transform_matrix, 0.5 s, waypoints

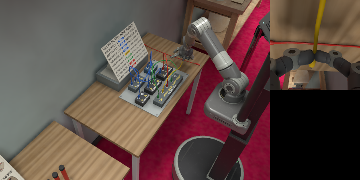R 564 -395 918, 17 -35 -92, 96 25 8, 0, tips 0 -13 157, 30 106 171, 0 7 162, -30 97 176. Base. Camera -70 1207 2344, 39 -55 -74, -81 -59 0
matrix: -0.201 0.965 0.169 0.564 0.904 0.250 -0.348 -0.395 -0.378 0.083 -0.922 0.918; gripper: 0.000; thumb: 0.000 -0.013 0.157; index: 0.030 0.106 0.171; middle: 0.000 0.007 0.162; ring: -0.030 0.097 0.176
base: 0.000 0.000 0.000

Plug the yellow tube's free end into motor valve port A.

matrix: -0.493 0.835 0.243 0.566 0.794 0.546 -0.267 -0.359 -0.356 0.061 -0.932 1.055; gripper: 0.001; thumb: 0.000 0.003 0.147; index: 0.030 0.099 0.175; middle: 0.000 -0.023 0.139; ring: -0.030 0.095 0.176
